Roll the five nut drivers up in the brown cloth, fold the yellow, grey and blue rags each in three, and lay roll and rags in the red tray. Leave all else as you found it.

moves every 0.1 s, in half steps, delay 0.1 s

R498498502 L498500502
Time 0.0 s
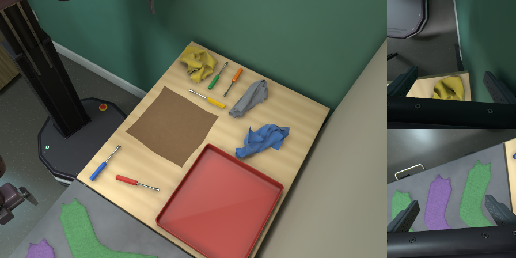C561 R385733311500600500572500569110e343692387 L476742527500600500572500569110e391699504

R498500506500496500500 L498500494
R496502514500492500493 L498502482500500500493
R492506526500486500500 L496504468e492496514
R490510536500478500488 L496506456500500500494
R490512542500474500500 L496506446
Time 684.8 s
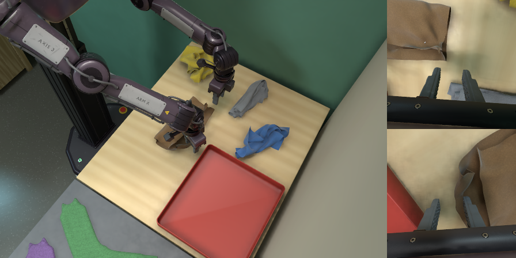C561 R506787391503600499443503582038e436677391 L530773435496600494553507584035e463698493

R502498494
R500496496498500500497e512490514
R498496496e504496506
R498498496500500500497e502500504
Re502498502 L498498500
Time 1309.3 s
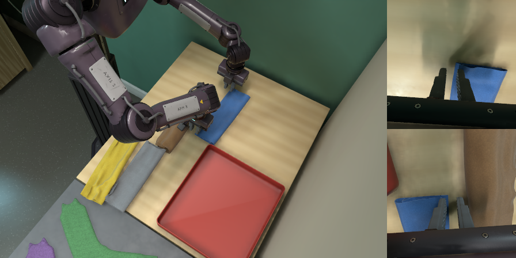C561 R508785408496600502416495553017e466681356 L543785457496600503585505447016e477703506

R500474498 L496474500498500498500
R500476500 L498478500
R500482500498500498500 L498484500
hold
R500498500500500500500
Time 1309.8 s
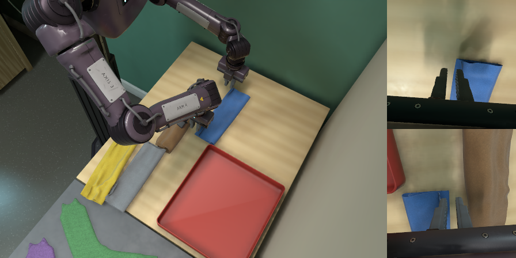C561 R508780408497600502415497553014e466680354 L542780457497600502585503447013e474704505

hold
R498498500
hold
hold
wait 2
L498498500e516498504
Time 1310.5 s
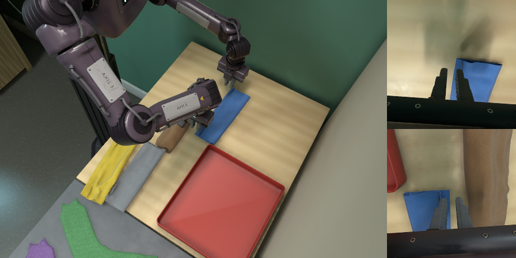C561 R508779408497600502415497553014e466680353 L542780457497600502585504447013e474704505

Le528496510
Le532496510
L500498500e534496510
Le536496512
hold
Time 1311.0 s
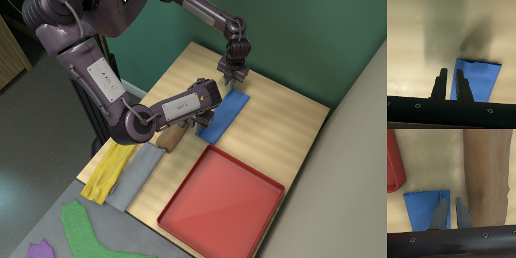C561 R508779408497600502415497553014e466679354 L542780457497600502585503447013e480703508

hold
hold
R500498498500506500500 L498498498500494500500
R504498498500514498503 L502498496500488500503
R506498498500522498500e500500498 L504498494498480498500
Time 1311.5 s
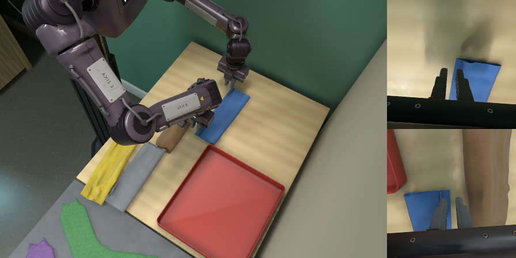C561 R509779407498600502417497556014e466680353 L542779456497600502586504449013e483702508

R508498496500530496505 L506496492496472498505
R510496496500534496500 L506496490496468498500
R510496496500536496506 L508496490498466498506
R512496496500538496500 L508496490498466498500
R510498498500538496500 L506498490496466498500
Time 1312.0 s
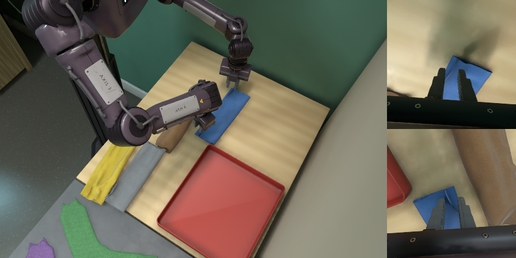C561 R512779406501600502438499578020e464681353 L545779454498600498597501475020e480703506

R510498496500538496500 L506498492496464498500
R510498496500538496504 L506498492496464498504
R510498498500536496500 L506496492496464498500
R510498498500536496500 L506496492498466498500
R508498498500538496500 L506498492498466498500
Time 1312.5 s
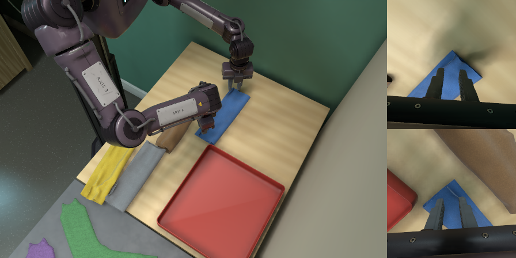C561 R515778406505600501469501595024e461684354 L547778452501600495600500509024e478704504

R508498498500538496503 L506498492496466496503
R508498498500536496500e496504506 L504498492496466496500
R506498498500536496500e496504506 L504498494498464498500
R508498498500538496500 L504498494496464498500
R506500498500538496504 L504500494496466498504
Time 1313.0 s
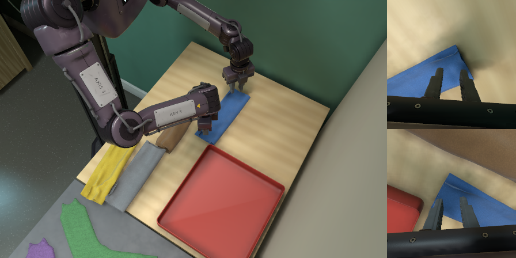C561 R518778405509600498505501600027e459686355 L549778449505600493591498541027e476703504

R506500498500538496500 L502498494496466498500
R506498498500536496500 L502498494498466498500
R506498498500536496500 L502500494498466498500
R504500498500534496500 L502500494496468498500
R504504500500526496500 L502502494498476498500
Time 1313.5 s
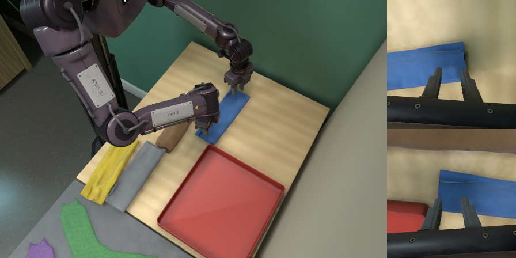C561 R520778404511599495539500592031e455689358 L550778448509599492573499568031e474704503

R504506500500516498503 L502506496498484498503
R504512498500512498500 L502512498498488498500
R504516500498512498500 L500518498500490500500
R502518500498512498500 L502518496500490500500
R502518500500510498500 L502518496498490500500
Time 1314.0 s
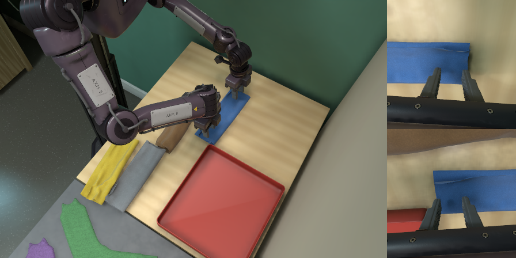C561 R521782404512599493553500585034e455691361 L551782447511599493562499578034e474704502

R502514500502508498500 L500514498498492498500
R500510500 L498508498500494498500
R498504502500502500500
Re510496500
R498498500 L498500502
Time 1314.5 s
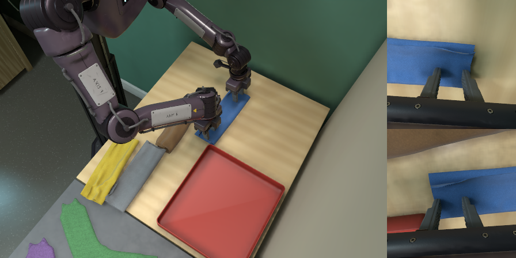C561 R522785404512599493558499582034e455691362 L552785446512599493558499582034e475704501

hold
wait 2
R498500500 L498500500
R498502502 L498502500
R498504502 L498502500
R500504502 L498502500
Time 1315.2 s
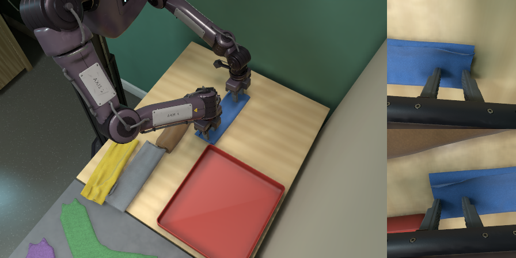C561 R522785404512599493558499582034e456691362 L552785446512599493558499582034e475704501

L498502500
R498502500 L498502500
L498502500
hold
hold
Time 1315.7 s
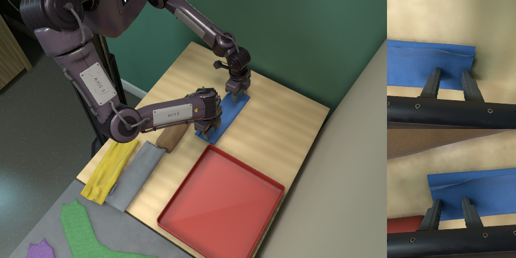C561 R522786404512599493558499582034e456691362 L551786446512599493558499582034e476704501

hold
R498500500
R498502500 L500502500
R500502500 L500504500
R500502500 L498506500
R500504500500500500497 L498506500500500502497
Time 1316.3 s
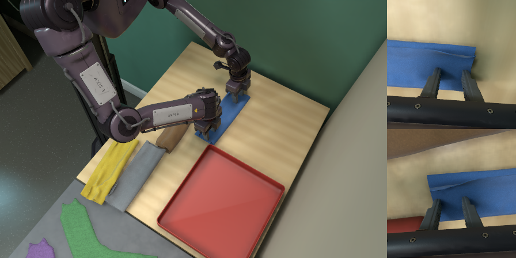C561 R522787404512599493558499582034e456691362 L552787446512599493558499582034e476704501

R500504502 L496506498
R502502504500500500505 L496506496500500500495
L496506496
R502504504500500500505 L496506496498500500495
R502504504500500500505 L494506496
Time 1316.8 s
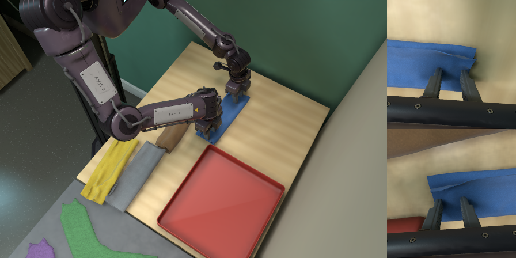C561 R523787404511599492558500582025e457691363 L552787445512599493558499582026e477704501

R500504506502500498505 L494504496500500502495
R500504506 L494506496
R500504504500500500506 L494506496498500500496
R500504504 L492504496
R500506504500500500506 L492506498500502502495
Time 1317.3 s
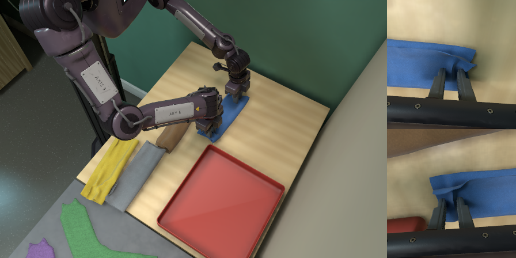C561 R523787405512599492558500582017e457691364 L551787444512599493558499582018e476704500

R500504504 L494506498
R500504506502500500505 L494506496500500500495
R502504508 L492506494
R502504508500500500505 L490506494498500500497
R502506508 L490506494498500502500
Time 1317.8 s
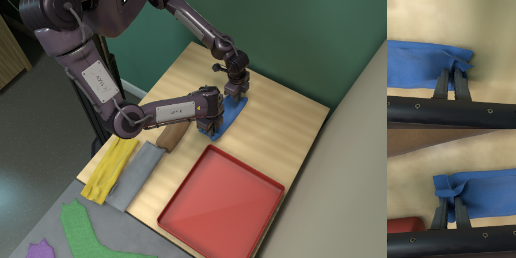C561 R524787406511599492558500582010e458691365 L550787443512599493558499582004e477704500

R502504508500500498505 L492506496500500502497
hold
R498506502502500500505
hold
hold
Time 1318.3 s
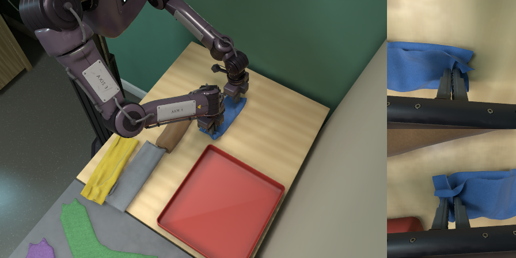C561 R525787407512599492558499582009e459691366 L550787442512599493558499582002e476704500

L496506500498500500505
hold
hold
R498504502
hold
hold
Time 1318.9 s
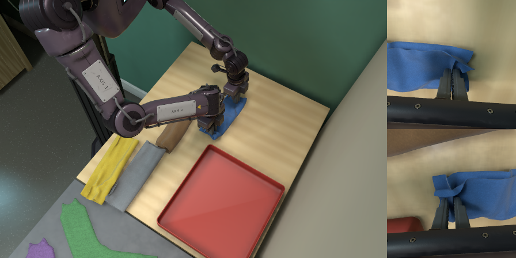C561 R525787407512599492558499582009e459691366 L550787442512599492558499582002e476704500

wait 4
L496504500
L496504502500500502512
L500504506
L502504510500500500516
L502504510500500500500
L502504508500500500509
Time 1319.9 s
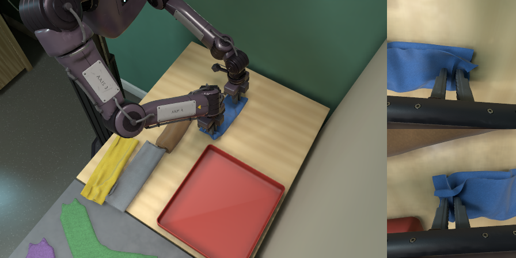C561 R525787408512599493558499582009e459692366 L550787443512599492558499582018e476704500

L502504508
L502504508500500500504
L502504508
L502504508500500502505
L502504508
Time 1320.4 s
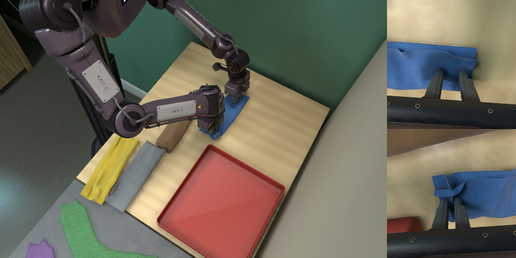C561 R525787408512599493558499582009e459692366 L551787444512599492558499582030e476704500

L502506506500500500505
L502504506
hold
hold
L500504504
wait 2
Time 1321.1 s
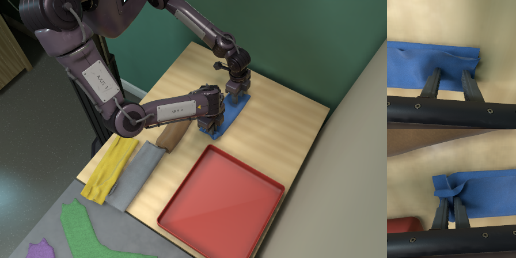C561 R525787408512599493558499582009e459692366 L552787445512599492558500582034e476704500

hold
L500498502
L498496504
L498492504
R496504500 L500488502500500500503
L500490502500500502500
L500496504500500504507
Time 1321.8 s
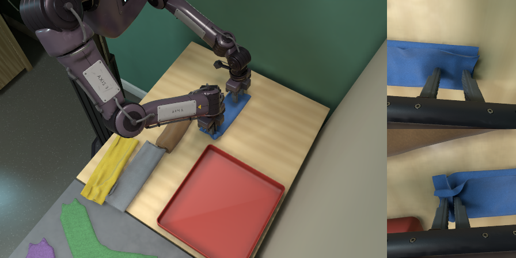C561 R525787408512599493558499582009e459692366 L552786446511599492558500582035e476704501

L502498506500498506500
L504498510500498508511
L506500512500500510500
L504500512500500510500
L500500506
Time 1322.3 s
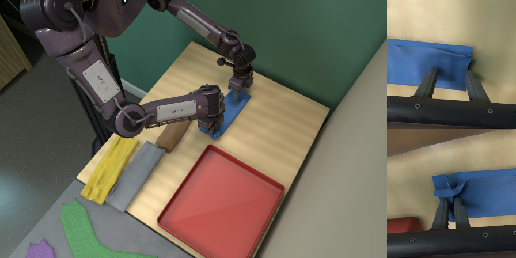C561 R525787408512599493558499582009e459692366 L553785448505600492557503582046e477704497

L498502502500500504500
L500506502
R496504500500500500505 L500508502500500500503
L498508502
L498506500
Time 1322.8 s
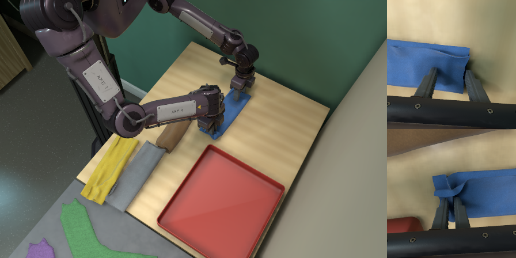C561 R525787408512599493558499582009e459692366 L553787449501600492557506582046e478704496

hold
L498500500500500500497
hold
hold
hold
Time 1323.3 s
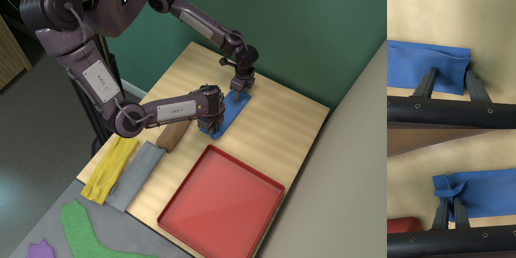C561 R525787408512599493558499581009e459692366 L553787449501600492557506582047e478704496

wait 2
L498502500
L498504500
L498506500
L498508500
L498508500500500500497
L496508498
L496506496500500502505
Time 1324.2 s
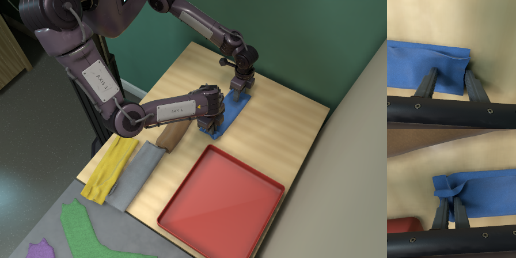C561 R525787408512599493558499581009e459691366 L553787449502600493557505582046e479704496

L494506496
L494506496498500500495
L492508494
L492508496498500502496
L492506496
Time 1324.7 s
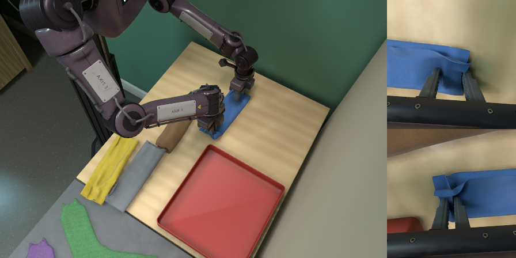C561 R525787408512599493558499581009e459692366 L553788448502600493557504582037e479704496

L492508496498500502495
L492508494
L492508496500500500496
L492508496
L492506496498500500496
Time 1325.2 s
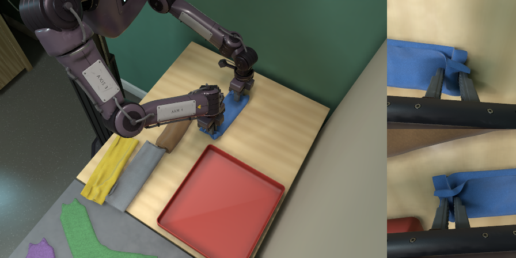C561 R525787408512599493558499581009e459692366 L552788447502600493557505582025e479704495

L492508496
L494508496500500502497
L492508496
L492508496500500500495
L492508496
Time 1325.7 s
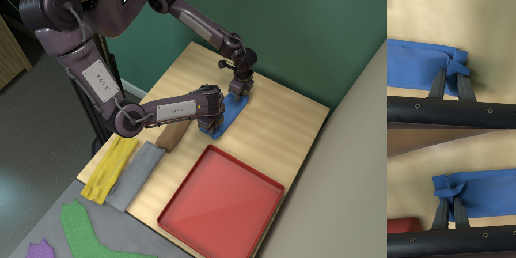C561 R525787408512599493558499581009e459692366 L552788446501600493557505582018e478704495

L492508496500500500495
L490506494
L490506494500500502497
L490508494
L492508494498500500497
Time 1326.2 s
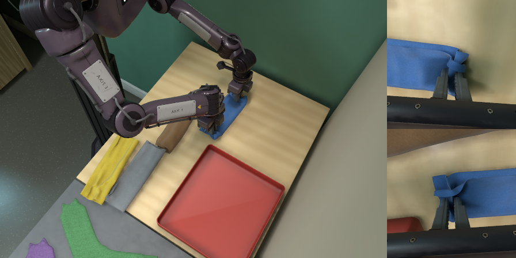C561 R525787408512599493558499582009e459692366 L551788445501600493557505582010e478704495

hold
hold
hold
L494506500500500500497
hold
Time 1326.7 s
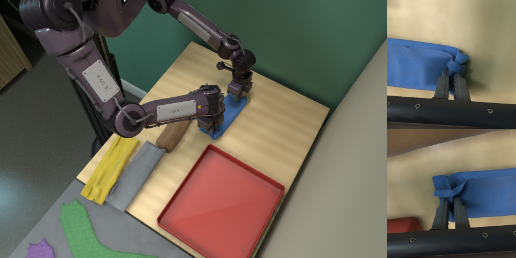C561 R525787408512599493558499581009e459692366 L550788444502600492556505582005e478704495

L494508500
hold
hold
L494508500500500502505
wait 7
L494506500
R496500500 L494502500
R496496500 L494498500
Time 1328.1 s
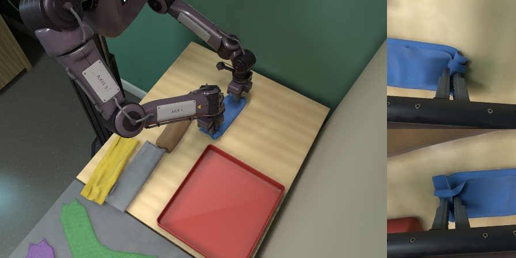C561 R525787408512599493558499581009e459692366 L550788444502600492556505583005e478704495

R498492500500500500505 L496494500
R498488500500498500505 L498488500
R498486500 L498482500500500498500
R498484500 L498480500500502496500
R498480500500502500505 L498478500500502496500
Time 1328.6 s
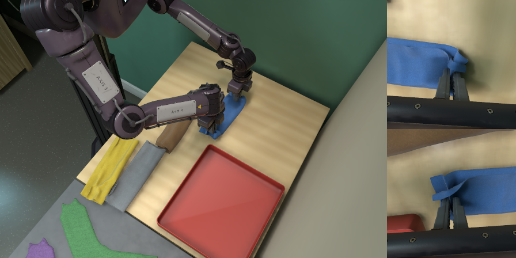C561 R525785407512599493557499582005e458692365 L550785444502600492556505582004e476704495

R498476500 L500476500500500496500
R498472500 L500474500500500494500
R498470500 L500470500500500494500
R500466500 L498466500500502494500
R498464498 L498464498500502494500
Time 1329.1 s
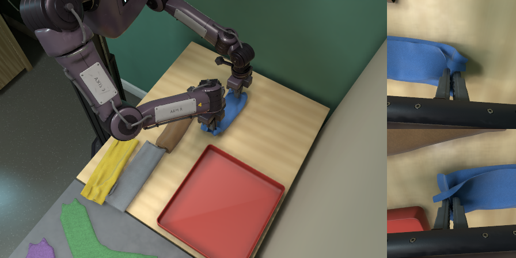C561 R525778407512599493558499582005e457692364 L550779444506600492557503582004e474704498

R498464500 L500464498500500494500
R498466498e506498500 L500464500500500496500
R500472500 L500472500502502496500
R500480498 L500480500
R498488500 L500488500500500498500
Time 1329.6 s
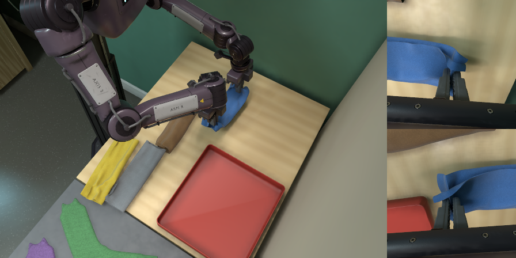C561 R525769407512599493558499582005e456692364 L550769443511599493558500581004e472704501

hold
hold
hold
hold
R506494494498498498500 L504494494500498498500
R514488484498496496500 L510488486498496498500
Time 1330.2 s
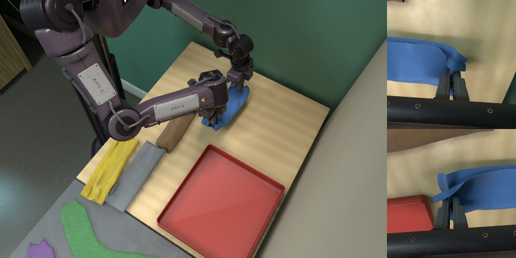C561 R525768407511599493558499582005e456692365 L551768443511599493558499581004e472704501

R524480474498494496500 L516480478498494496500
R530474464498494494500 L520474470498494494500
R536470458496492494500 L526470464496494492500
R540468456496492492500 L528470462496492494500
R540468456496492492500 L528468460496490494500
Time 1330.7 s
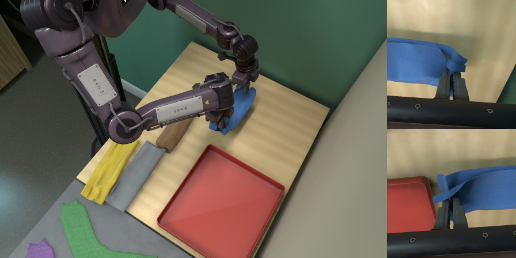C561 R532762399516598491553499585005e459689361 L556763437516598491554498584004e477704499

R540468456496492492500 L528466462496490492500
R540466456496490492500 L528466462496492492500
R540466456496490494500 L528468462496492492500
R540468456496492494500e518472478 L528468462496492492500
R540468456496492492500 L528466462496492492500
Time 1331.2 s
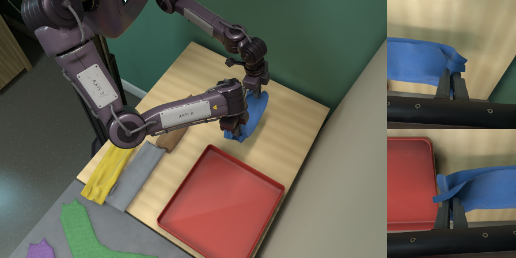C561 R544754387524597489546499589005e462684355 L564754426523597490546498589004e486703494

R540466456496492492500 L528466462496490492500
R538466458498492492500 L528466462496490492500
R538468456498492492500 L528468462496492492500
R540468454496490492500 L528466462496492494500
R540466458496490492500 L528466462496492494500
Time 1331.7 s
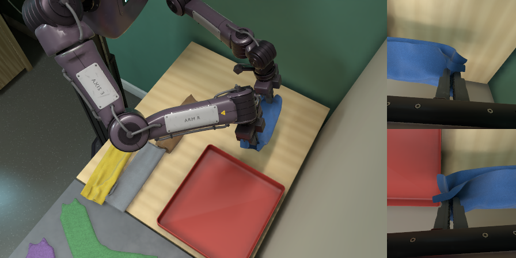C561 R556745375531594489539498592005e465677349 L573746415531594489539498592004e495700489

R538466458496492492500 L528466462496492492500
R540466456496492492500 L528468462496492492500
R538468458496492492500 L528468464496492492500
R536470462496492494500 L526468466496492492500
R534472464496492494500 L522470470496492494500
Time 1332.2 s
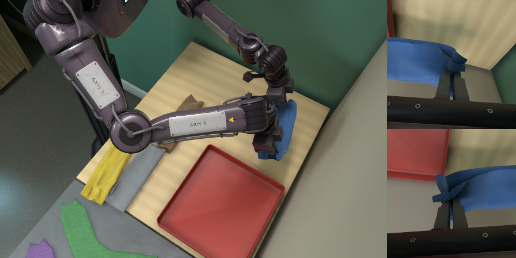C561 R568737363539591489531499595005e468671346 L581737404538592489531499595004e504695481

R526476474496494494500 L518476476496494496500
R516482482 L512484484498496496500
R506490492500498498500 L504492494
hold
L498498504
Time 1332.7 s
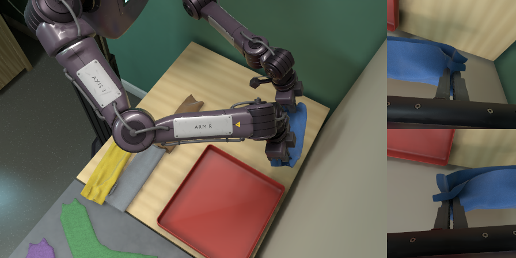C561 R574732356543590489526500597005e470668345 L586732398542590489527500596004e508692477

hold
hold
hold
R498498504 L500498504
R498498504 L500498506
hold
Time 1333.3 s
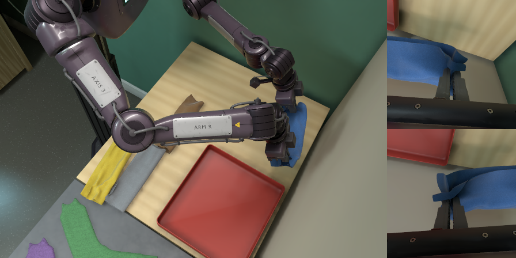C561 R574732356543590489526500597005e470668345 L586732398542590489527500596004e508692477

R498498504
hold
hold
B500499498
R498498502 B499496489
B498491473
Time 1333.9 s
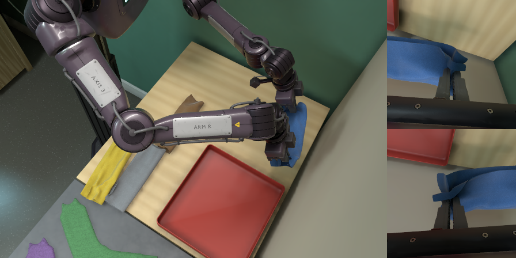C561 R574732355543590488527500596005e469668345 L586732398542590488527500596004e508692477

L494498498 B497485455
B496481443
B495479438
B495480440
B496483448
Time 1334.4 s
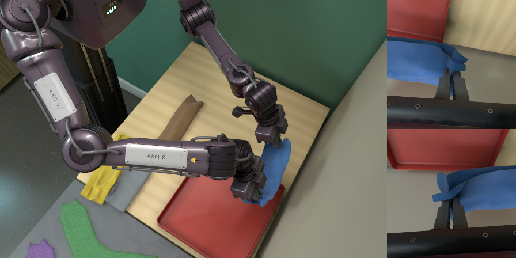C561 R547732322540590481544500590005e445668334 L567732362539590481545499589004e506692457

B497487461
B499493478
hold
hold
hold
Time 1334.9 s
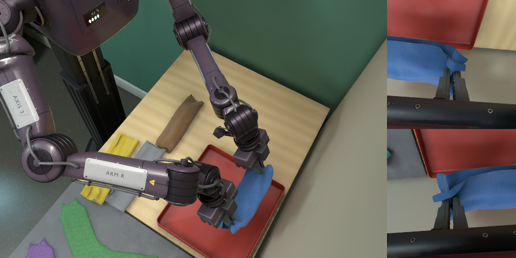C561 R531732309538590477553500585005e428668329 L554732346537590477553500585004e503692444

hold
hold
hold
hold
hold
